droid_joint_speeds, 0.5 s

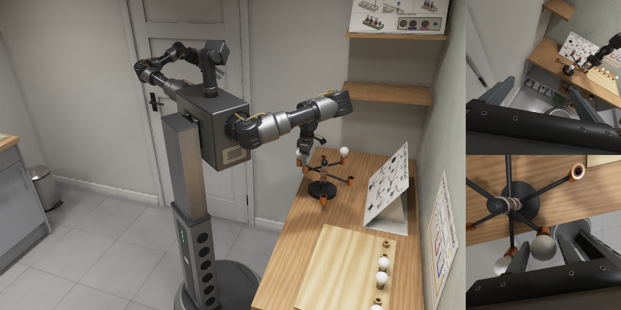R joints 103 22 -117 114 -65 2 55, 465 -162 223, 0 0 -100, -82 -58 0, 54. L joints 66 110 -46 113 -49 43 -92, 389 508 519, 59 -59 -56, -64 -76 13, 110. Torso joints 874. Base. Camera -640 -1332 1186, 44 75 -50, 85 -53 -5

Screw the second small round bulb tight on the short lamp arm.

[0.10, -0.06, -0.17, 0.00, 0.16, 0.04, -2.16, 0.51, 0.00, 0.00, 0.00, 0.00, 0.00, 0.00, 0.00, 0.00, 0.000, 0.000, 0.000, 0.000]
